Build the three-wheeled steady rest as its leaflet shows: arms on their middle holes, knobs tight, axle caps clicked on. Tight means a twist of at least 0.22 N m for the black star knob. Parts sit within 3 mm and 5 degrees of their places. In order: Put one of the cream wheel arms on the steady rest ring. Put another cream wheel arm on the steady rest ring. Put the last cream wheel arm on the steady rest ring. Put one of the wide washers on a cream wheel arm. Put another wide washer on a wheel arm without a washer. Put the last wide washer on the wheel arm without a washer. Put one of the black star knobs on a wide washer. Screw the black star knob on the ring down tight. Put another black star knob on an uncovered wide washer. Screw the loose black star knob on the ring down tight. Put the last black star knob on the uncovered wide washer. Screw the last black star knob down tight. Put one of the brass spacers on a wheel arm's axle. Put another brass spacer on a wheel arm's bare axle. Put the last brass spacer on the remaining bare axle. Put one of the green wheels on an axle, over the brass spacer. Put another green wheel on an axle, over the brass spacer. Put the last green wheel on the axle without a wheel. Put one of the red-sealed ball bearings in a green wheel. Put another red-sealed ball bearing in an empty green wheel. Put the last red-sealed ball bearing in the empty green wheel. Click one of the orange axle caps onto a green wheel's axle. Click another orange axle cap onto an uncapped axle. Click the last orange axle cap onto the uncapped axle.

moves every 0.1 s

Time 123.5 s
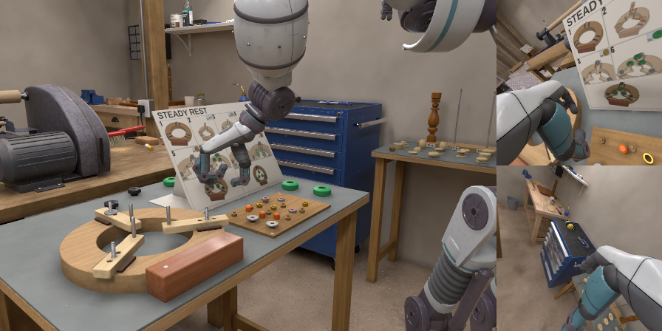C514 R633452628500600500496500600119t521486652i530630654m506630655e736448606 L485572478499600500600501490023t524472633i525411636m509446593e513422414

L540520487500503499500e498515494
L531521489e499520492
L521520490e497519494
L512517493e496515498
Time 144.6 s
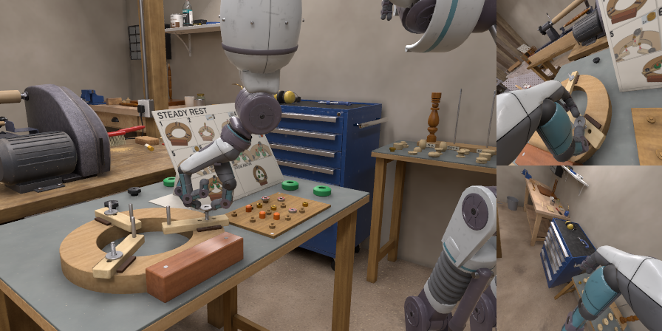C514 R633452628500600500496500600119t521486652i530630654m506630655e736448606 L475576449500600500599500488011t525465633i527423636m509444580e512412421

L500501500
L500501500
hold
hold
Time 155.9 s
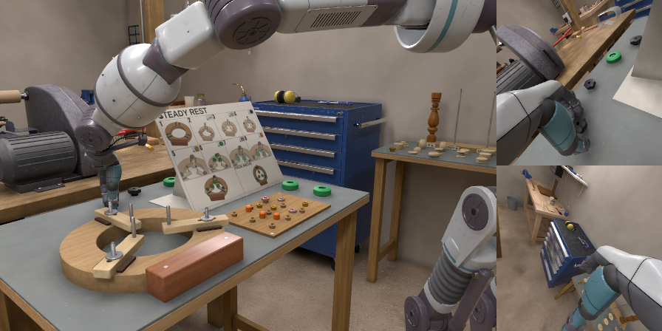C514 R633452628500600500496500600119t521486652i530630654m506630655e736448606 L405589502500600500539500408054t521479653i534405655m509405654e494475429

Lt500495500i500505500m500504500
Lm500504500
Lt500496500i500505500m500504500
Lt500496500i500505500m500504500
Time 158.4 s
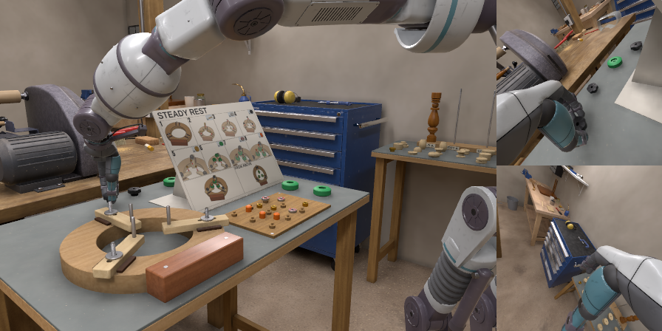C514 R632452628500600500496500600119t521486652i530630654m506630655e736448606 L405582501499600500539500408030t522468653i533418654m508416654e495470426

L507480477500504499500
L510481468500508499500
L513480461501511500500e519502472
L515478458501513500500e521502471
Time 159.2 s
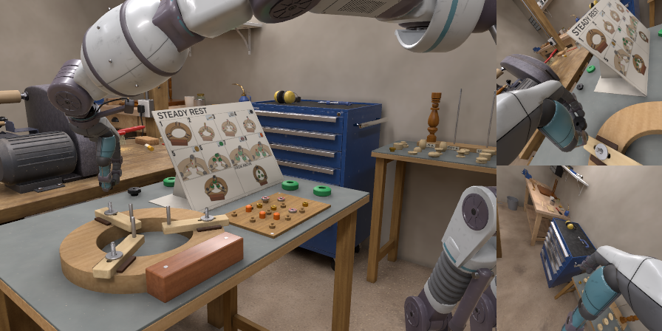C514 R633452628500600500496500600119t521486652i530630654m506630655e736448606 L415565473499600500513500401030t522468653i533418654m508416654e510466406

L510497470500506499500e509502490
L507506477500503499500e506505494
L504511488e503509497
L501511494
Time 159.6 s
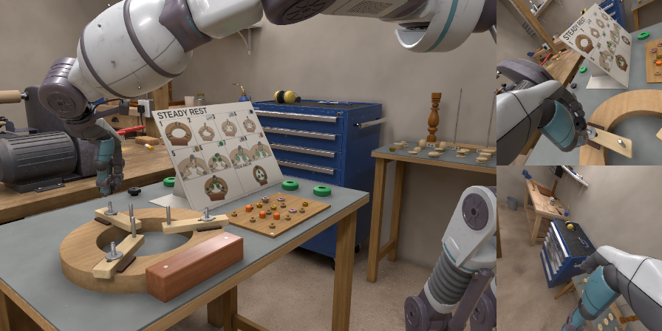C514 R633451628500600500496500600119t521486652i530630654m506630655e736448606 L419565461499600501505501400030t522468653i533418654m508416654e514468402

L500507498
L501504500
hold
hold
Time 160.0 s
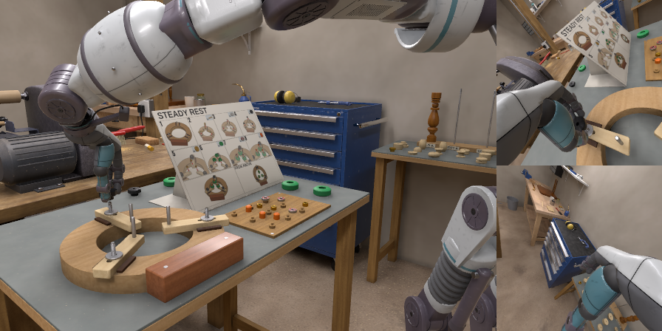C514 R633452628500600500496500600119t521486652i530630654m506630655e736448606 L419568460500600500505500400030t522468653i533418654m508416654e513469403

hold
hold
hold
L500502500
L501503500
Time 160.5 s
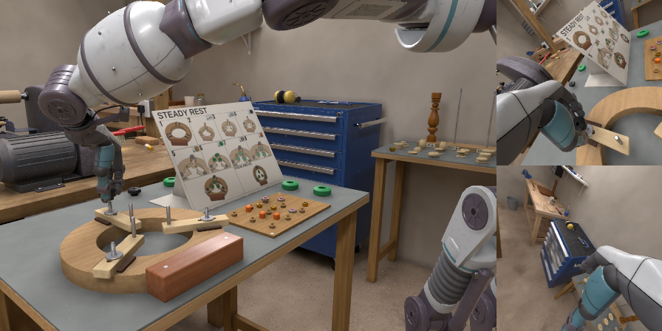C514 R633452628500600500496500600119t521486652i530630654m506630655e736448606 L419568460500600500505500400030t522468653i533418654m508416654e513469403

L501504500
L500503499t501478494i499511497m500511496
L500503500
L500503500
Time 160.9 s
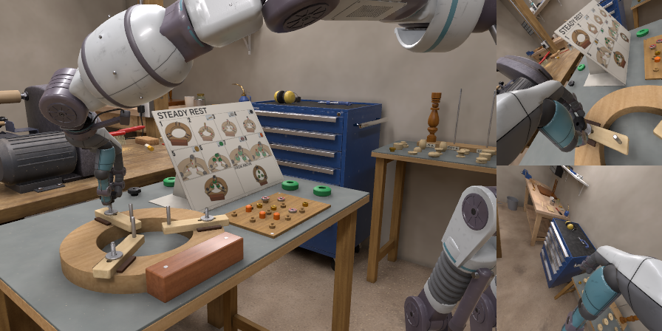C514 R633452628500600500496500600119t521486652i530630654m506630655e736448606 L419570460500600500505500400030t521468653i534418654m508416654e513470403

L500503500
L500503500
hold
L499504499
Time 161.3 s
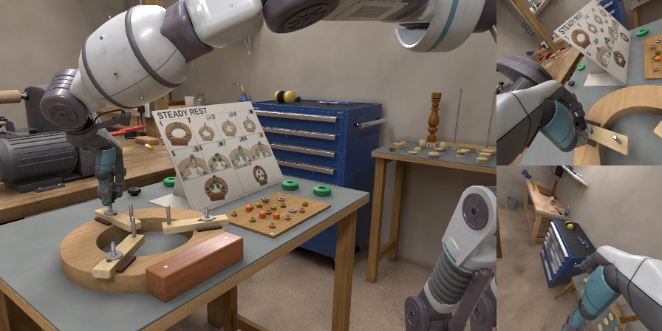C514 R633452628500600500496500600119t521486652i530630654m506630655e736448606 L419570460500600500505500400030t521468653i534418654m508416654e513471403

hold
hold
L500501500
L500499500
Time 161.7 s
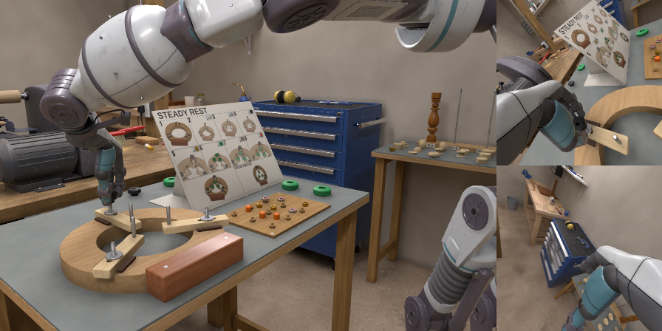C514 R633452628500600500496500600119t521486652i530630654m506630655e736448606 L419570460500600500505500400030t521468653i534418654m508416654e513470403

L499497500
L500495500
L500495500
L500496500
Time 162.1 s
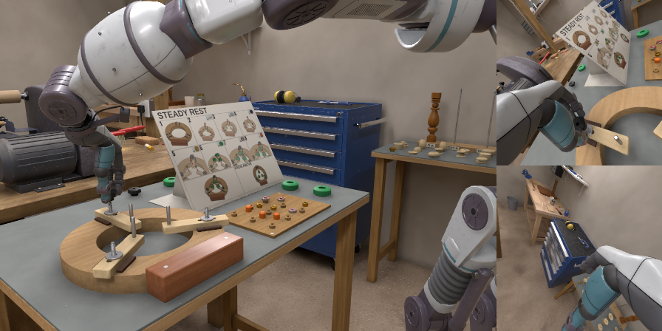C514 R633452628500600500496500600119t521486652i530630654m506630655e736448606 L419568460500600500505500400030t521468653i534418654m508416654e513469403

L500498500
hold
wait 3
L500501500
L501503501
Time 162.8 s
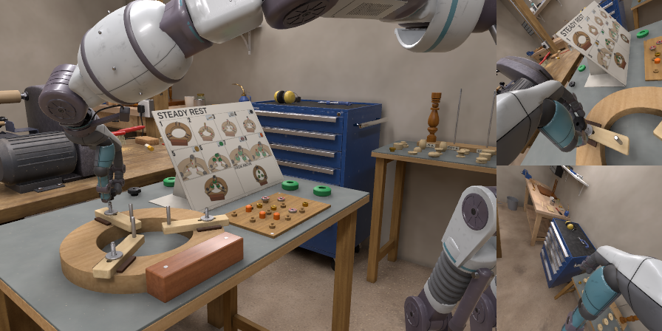C514 R633452628500600500496500600119t521486652i530630654m506630655e736448606 L419568460500600500505500400030t521468653i534418654m508416654e513469403

L501504501
L500503500
L500503500
L500503500
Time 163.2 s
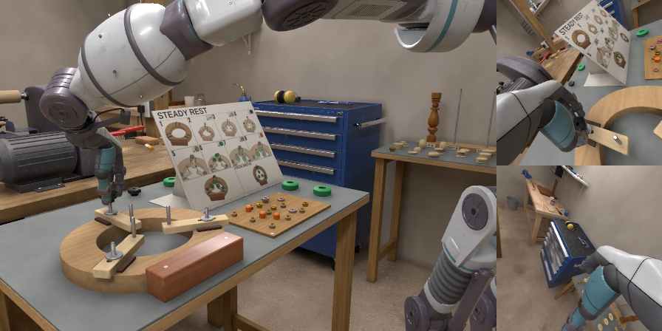C514 R633452628500600500496500600119t521486652i530630654m506630655e736448606 L419569460500600500505500400030t521468653i534418654m508416654e513470403

L500503500
L500503500
hold
hold
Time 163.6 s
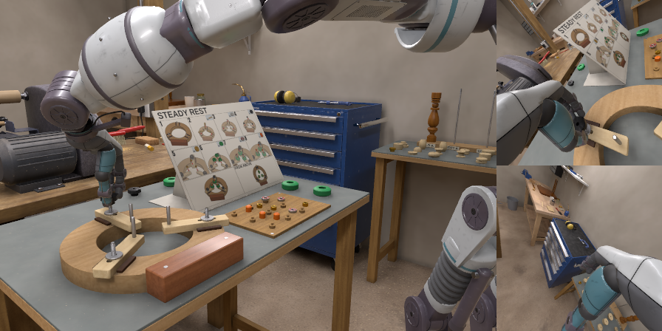C514 R633452628500600500496500600119t521486652i530630654m506630655e736448606 L419570461500600500505500400030t521468653i534418654m508416654e513470403

hold
L500505499
L500509499
L500509500
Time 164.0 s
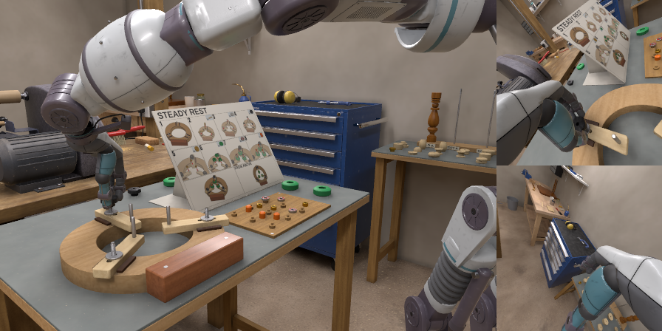C514 R633452628500600500496500600119t521486652i530630654m506630655e736448606 L419572461500600500505500400030t521468653i534418654m508416654e513471403

L500507500
L500506500
L500504499
L500503499
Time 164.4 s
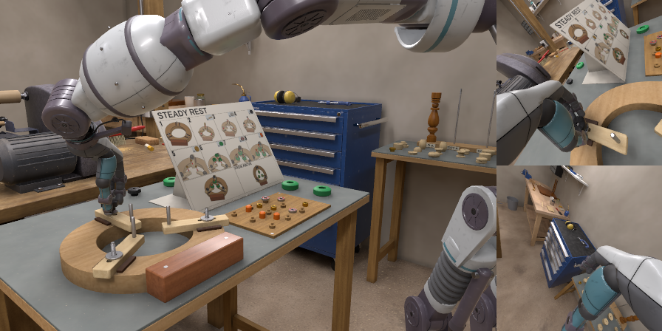C514 R633452628500600500496500600119t521486652i530630654m506630655e736448606 L419574461500600500505500400030t521468653i534418654m508416654e513473404

hold
hold
L500503499499514500500e491510510
L500503498499529500500
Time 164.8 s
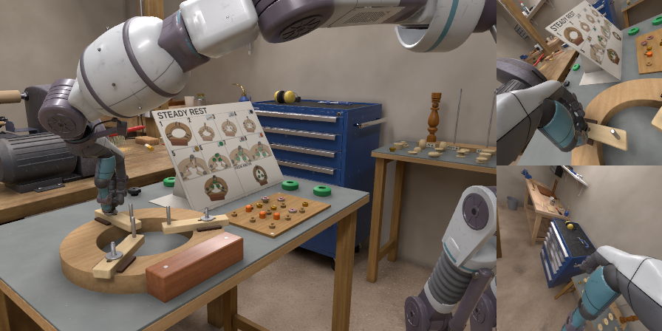C514 R633452628500600500496500600119t521486652i530630654m506630655e736448606 L419574461499600500492500400030t521467653i534418654m508416654e511474405

L499504499500542500500
L499504499499550499500
L499503499499554499500e461508556
L499503500498555499500
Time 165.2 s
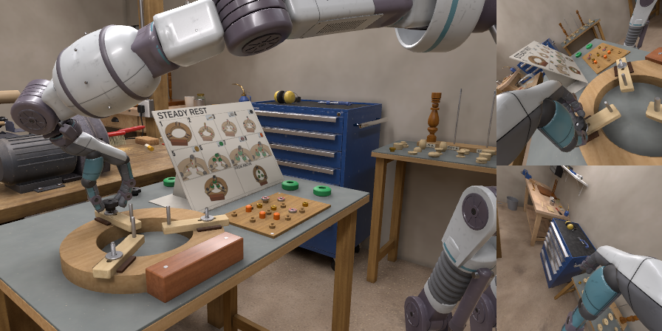C514 R633452628500600500496500600119t521486652i530630654m506630655e736448606 L419574460499600502429501430029t521467653i534419654m508416654e498478423

L499503500498556500500
L499503500498556500500t503478494e476492544
L499503500498556500500
L499502500498555500500e488486521
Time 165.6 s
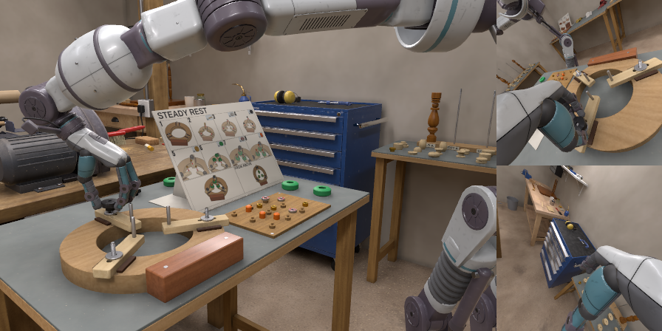C514 R633452628500600500496500600119t521486652i530630654m506630655e736448606 L418574460499600502400499493029t522468653i534419654m508416654e489475440

L499502500498555500500
L500503501498555500500e499477501
L500503501498556500500e503476493
L500503500499556500500
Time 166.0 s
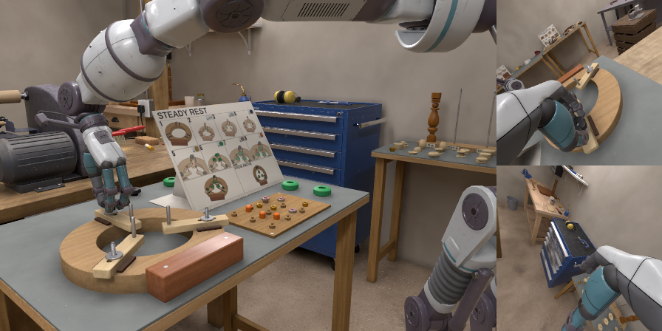C514 R633452628500600500496500600119t521486652i530630654m506630655e736448606 L418574460500600501433499574029t523468653i534419654m508417653e488466440

L501503500499555500500e509475481
L501503500499555501500e513476475
L501502500499556501500e515477472
L501502500500556501500
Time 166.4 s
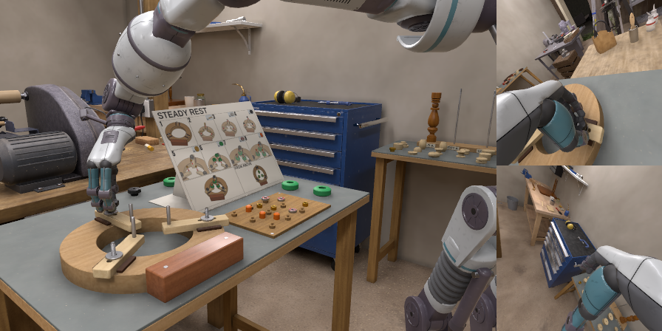C514 R633452628500600500496500600119t521486652i530630654m506630655e736448606 L418574461500600500507500600029t523468653i534419654m508417653e492456431

L501503499500555500500e520476470
L501503499500555500500t499477494m501509497
L501503499500555501500e524477470
L501502498501555501500e525478470
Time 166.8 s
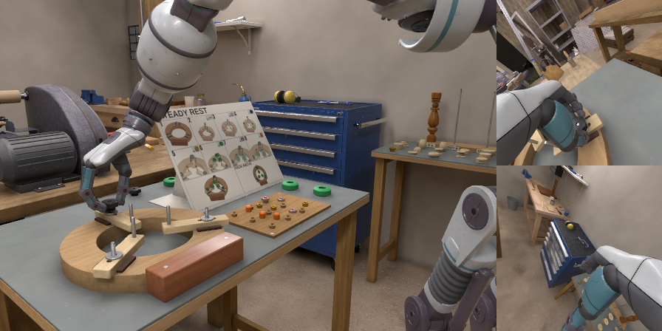C514 R633452628500600500496500600119t521486652i530630654m506630655e736448606 L418574461501600499576500565030t523468653i534419654m509417653e500446420

L501503498501556501500e524481473
L501503497501556501500
L501502497501554500500e515483488
L500503497500553500500
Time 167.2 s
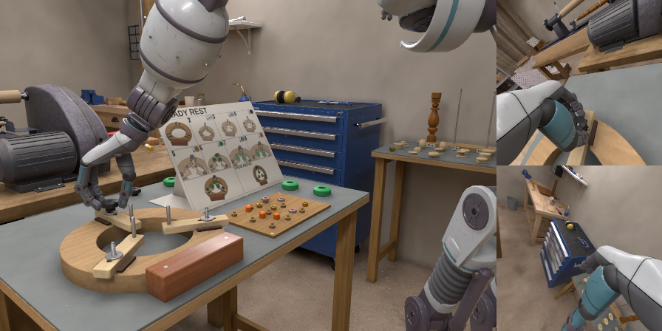C514 R633452628500600500496500600119t521486652i530630654m506630655e736448606 L419575462501600499600499491030t523468653i534419654m509417654e508437413

L500503497501552500500
L499503497501551500500t499479494i498509498m500508497e489491517
L499503497501546500500t499491498i499504499m500504499e482494526
L499503497501538500500t500501500i500501500m500501500e477495534
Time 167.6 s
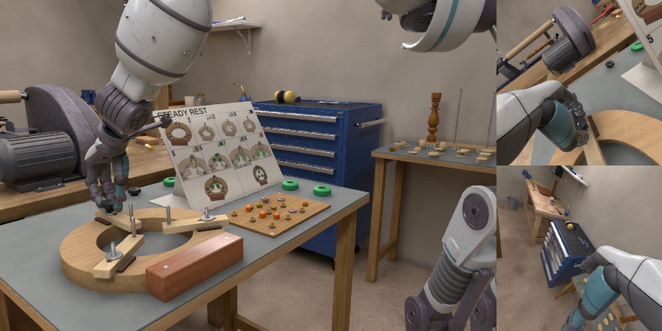C514 R633452628500600500496500600119t521486652i530630654m506630655e736448606 L420575461500600500571500429031t523468653i534418654m510416654e504432420

L499503498500525500500i500500499m500501500e481497530
Lt499501500m500500499
Lt499501500i500499500m500499500
Lt499501500i500499500m500498500
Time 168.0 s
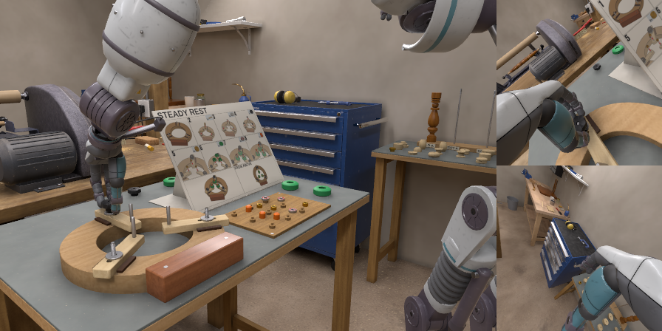C514 R632452628500600500496500600119t521486652i530630654m506630655e736448606 L420575461500600500559500419034t524471653i535417654m509415653e499431427

Lt499505500i499493501m500494501
L500501499t498507500i499490501m500490501
Li498489500
Lt499503500i499495500m500496500
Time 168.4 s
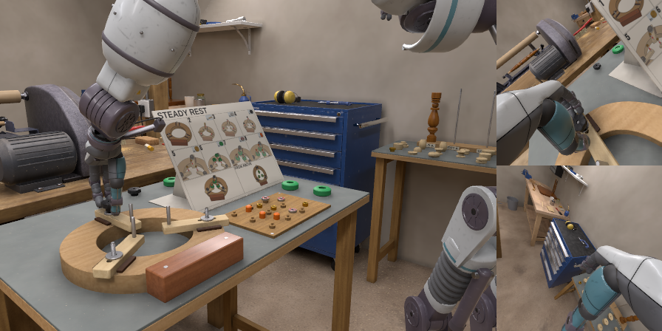C514 R632452628500600500496500600119t521486652i530630654m506630655e736448606 L420575460500600500559500420051t522477653i533405655m509406655e499431427

Li500499500
Li500502500m500501500
L500500500500497500500
L500500500501487500500i500501500
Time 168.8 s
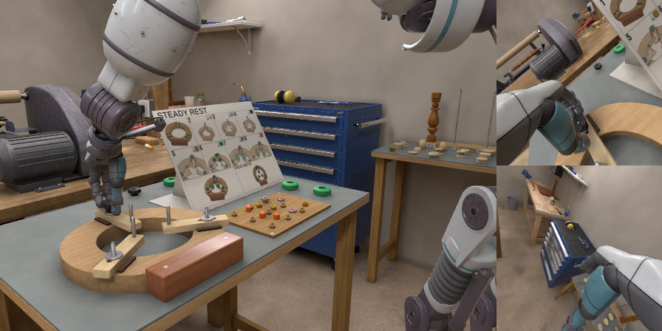C514 R633452628500600500496500600119t521486652i530630654m506630655e736448606 L420575460500600500562500422051t522478653i533406655m509406654e499431427

L499499500501477500500
L500499500500471500500
L501499500500469500500
L502500500500468500500e528526456
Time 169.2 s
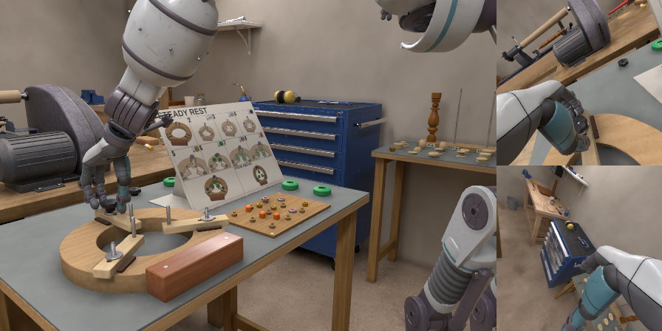C514 R633452628500600500496500600119t521486652i530630654m506630655e736448606 L419575461500600500589500454051t522478653i534407655m510406654e506433416

L501500500500463500500e523531463
L500500500499457500500e513528477
L499499501499452500500
L499500502499449501500
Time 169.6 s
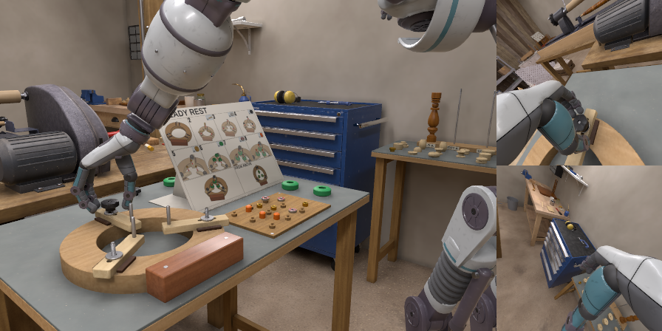C514 R633452628500600500496500600119t521486652i530630654m506630655e736448606 L419575460501600501599499517051t522478653i534407655m510406654e512445406

L499500502499447501500
L498500502499446500500e477523523
L499500501499446499500e474525528
L499500501498447499500e473524532
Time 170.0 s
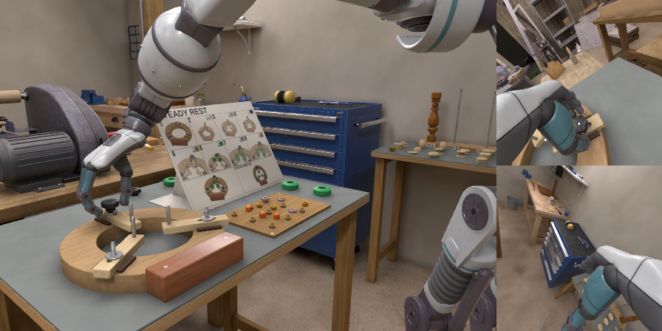C514 R633452628500600500496500600119t521486652i530630654m506630655e736448606 L419575460500600502558498581051t522478653i534407655m510406654e505455412

L499499502498447499500e473523535
L499499502498446499500e475523536
L499499501498446498500e478525535
L499500501499447498500
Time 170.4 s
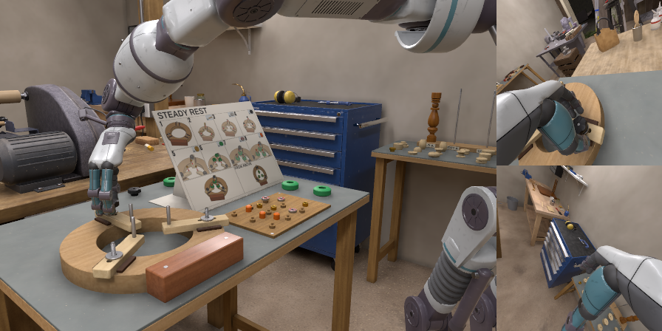C514 R633452628500600500496500600119t521486652i530630654m506630655e736448606 L418575460499600501494499600050t522478653i534407655m510406654e496466425

L499500501499447499500e482523532
L499499500499446499500e483512533
L499499500500446498500e484504533
L499499499500447499500
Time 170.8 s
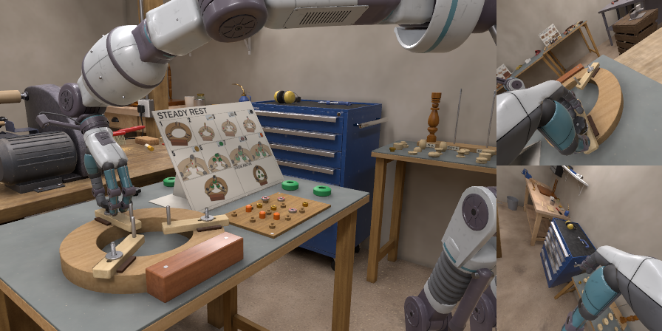C514 R633452628500600500496500600119t521486652i530630654m506630655e736449606 L418575460500600500425499566050t522478653i534407655m510406654e489471438

L498498500500447499500
L499499498500446499500
L500499498500446499500e506520493
L501500498500447499500
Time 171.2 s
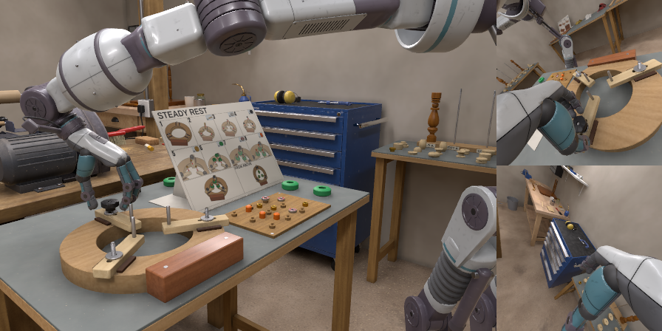C514 R632452628500600500496500600119t521486652i530630654m506630655e736448606 L418574460500600499401500485050t522478653i534407655m510406654e489477440

L501501499501447500500
L501500499501446500500e524511458
L501499499501446500500
L501499499501446500500
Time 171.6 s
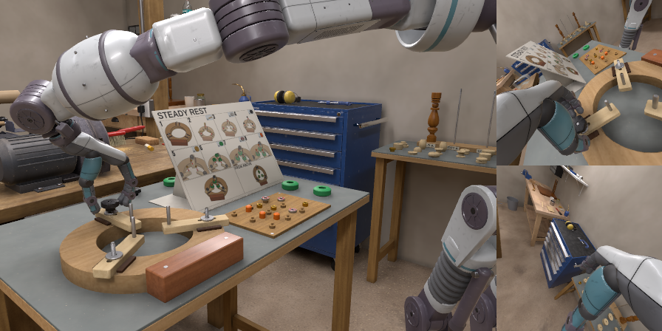C514 R632451628500600501496500600119t521486652i530630654m506630655e736448606 L419575460500600498433499426050t522478653i534407655m510406654e498482425

L500499499501446501500e541499445
L500498500502446501500
L500498500502446501500
L500499500501446502500i500501500e537474459
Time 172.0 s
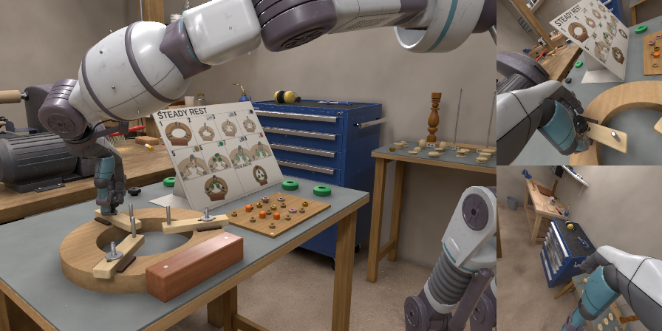C514 R633451628500600500496500600119t521486652i530630654m506630655e736448606 L419575461502600498514498401050t522478653i534407655m510406654e513477404

L501499500501451502500t500496500i500504500m500504500
L501499501502460502500t500495500i500505500m500505500
L500499501502474502500i500505500m500505500
L500500501501488502500t499496500i500505500m500505500
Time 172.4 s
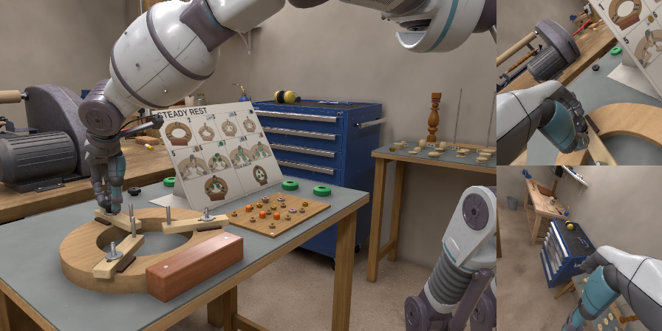C514 R633452628500600500496500600119t521486652i530630654m506630655e736448606 L419574461501600500560499420041t522473653i534412655m509411654e519462397

L499500500t499496500i500505500m500505500
Lt500496500i500505500m500505500
Lt500496500i500505500m500505500
Lt500499500i500501500m500501500
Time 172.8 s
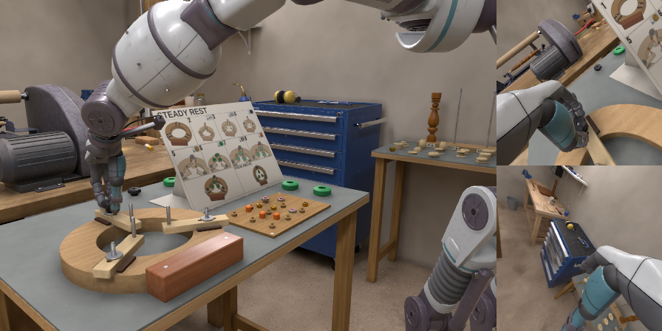C514 R633452628500600500496500600119t521486652i530630654m506630655e736448606 L419574461500600500561500421034t521470654i534416655m510415655e519460397

Lt501491498i499505499m499505498
L500500499500508500500t501482495i499509497m499509496e503517497
L500501499500521500500t502477493i499512496m499511495
L500501498500535500500t501478494
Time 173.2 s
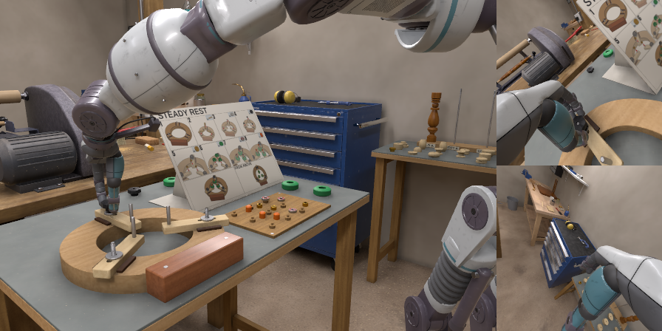C514 R633452628500600500496500600119t521486652i530630654m506630655e736448606 L419575461499600500544500410030t522467653i534417654m509416654e520468396

L500500499500546500500t501478494i498512497m500512496e483542520
L499500499500552499500i498513497
L499500500499553499500e462520544
L500500500499554499500m499513496
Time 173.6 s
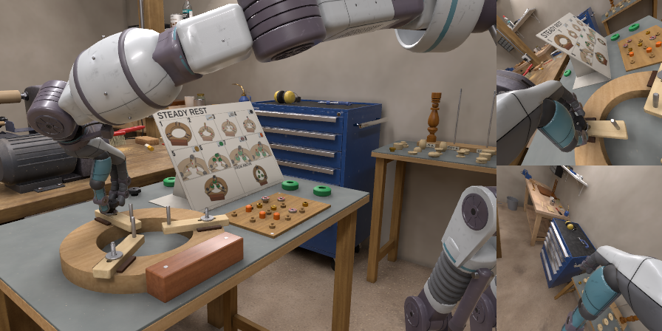C514 R632452628500600500496500600119t521486652i530630654m506630655e736448606 L419575460499600501471501404030t522467653i534418654m509416654e510482408

L500500500499554499500
L499500500498554500500
L499500500498554500500e468494552
L500500500498554500500
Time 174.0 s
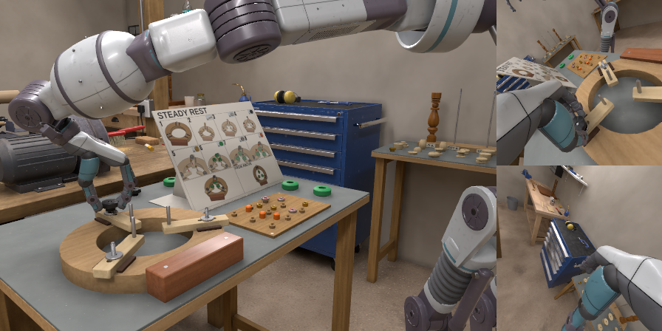C514 R632452628500600500496500600119t521486652i530630654m506630655e736448606 L418575460499600502412500453030t522468653i534419654m508416654e495482429

L499500500497553500500
L499500500497553500500e484484528
L499500500497554500500
L499500500498554500500e496479506
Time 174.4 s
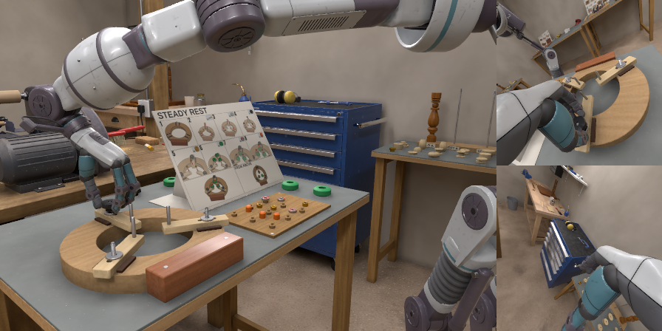C514 R632452628500600500496500600119t521486652i530630654m506630655e736448606 L418575460500600501404500528030t522468653i534419654m508417654e489475441

L500500500498554500500
L500500500499554501500e504476488
L500500500499554501500t500478494i498510497m500511496e507478482
L500500500499548501500t500489498i499505499m500505499
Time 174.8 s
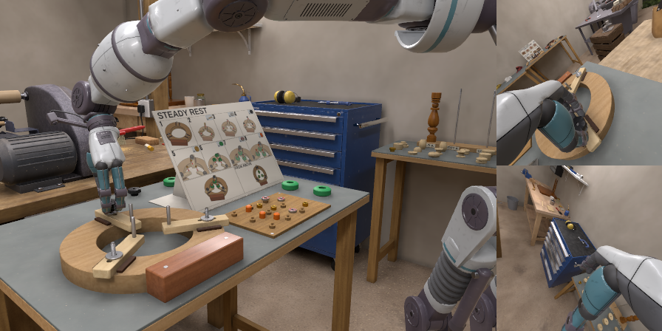C514 R633452628500600500496500600119t521486652i530630654m506630655e736448606 L418575461501600501452500588030t522469653i534419654m508417654e490466437

L500500500499539501500t500499500i500499500m500499500e508480484
L501500500500526501500t500501500
L501500500500512501500i500499500m500499500
Li500499500m500499500
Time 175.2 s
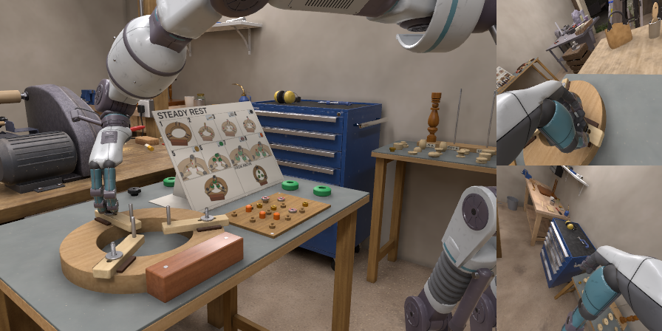C514 R633452628500600500496500600119t521486652i530630654m506630655e736448606 L418574460500600500481500598034t522472653i534418654m508416654e492460432

L500501500500500500500t499500500i500498500m500498500
Lt499504499i500494500m500494500
L500500500t499508499i500490500m500491500
L500500500500493500500m501493500e499505502
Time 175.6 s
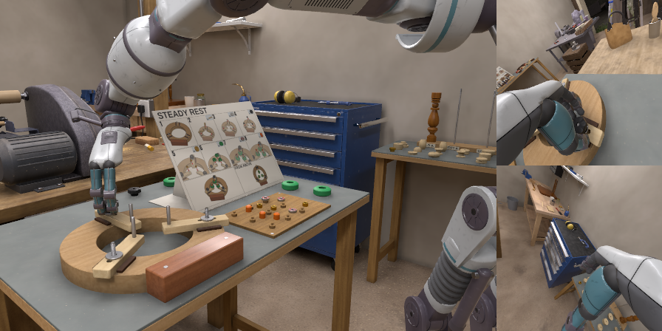C514 R633452628500600500496500600119t521486652i530630654m506630655e736448606 L418575460500600500480500598047t521477653i534410655m508409654e492460432

L500500500500483500500t500503500
L499500500500469500500e494514513
L499501499500457500500
L500501500500450499500t500499501e492523519
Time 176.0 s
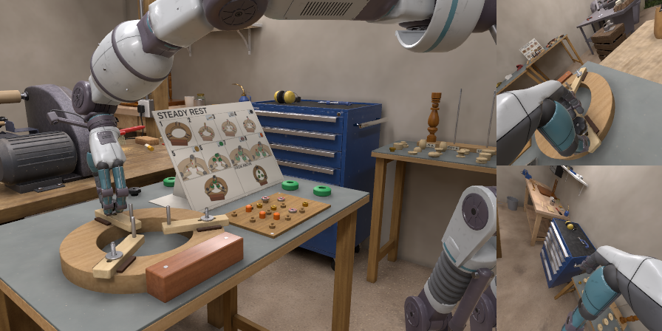C514 R633452628500600500496500600119t521486652i530630654m506630655e736448606 L418575460499600500435499576051t521478653i534407655m509407654e490466437

L500500499500447499500
L500499499500447499500e497524511
L501499498500447499500
L502500499501447499500e506522493
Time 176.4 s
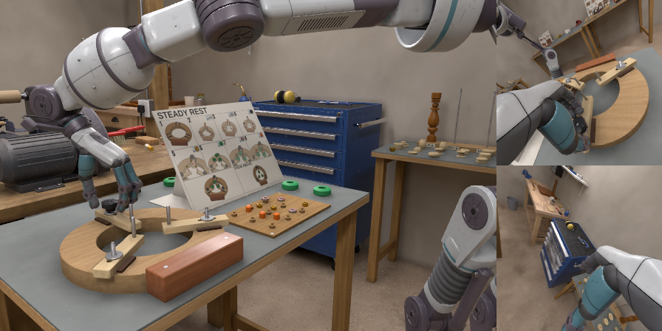C514 R632452628500600500496500600119t521486652i530630654m506630655e736448606 L418574460500600499400500509050t521478654i534407655m509407654e488475441

L501501499501447500500
L501501499501447500500
L501500499501447500500e522513461
L502500499501447500500
